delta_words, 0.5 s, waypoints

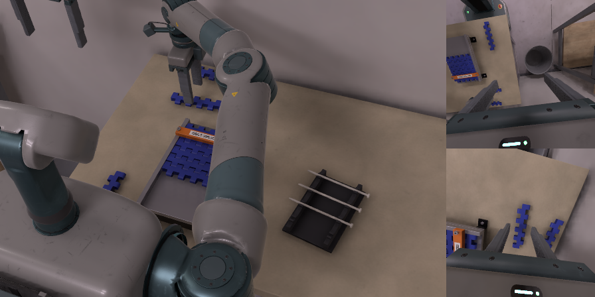R -167 1163 1183, 0 100 0, 31 0 95, 58. L -447 905 1120, 0 100 0, -93 0 38, 128. Base. Camera 1215, -6 76 64, 100 8 0

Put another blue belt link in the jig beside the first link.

R right 2 down 34 tipaway 0 L right 0 tipaway 0 B500500500
